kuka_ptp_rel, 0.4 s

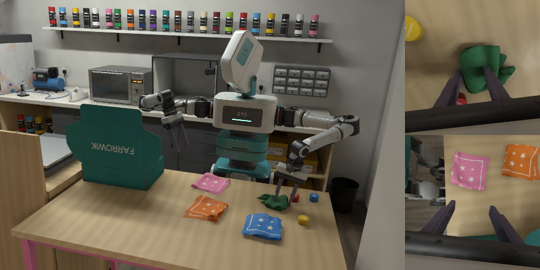R joints 95 81 -73 125 -64 90 -32, 340 -258 181, 6 36 -93, 99 -16 0, 80. L joints 103 59 -113 110 -81 71 41, 426 249 24, -1 -16 -99, -10 -98 16, 51. Torso joints 328. Base. Camera 1768 224 747, -92 -24 -32, -27 96 4

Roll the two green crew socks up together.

R: PTP_REL {A1 0.27, A2 -0.03, A3 0.23, A4 0.22, A5 -0.46, A6 1.02, A7 0.62}
L: PTP_REL {A1 -0.33, A2 -0.17, A3 -0.08, A4 -0.31, A5 -0.13, A6 -0.28, A7 -0.15}
L: GRIP(50.6)
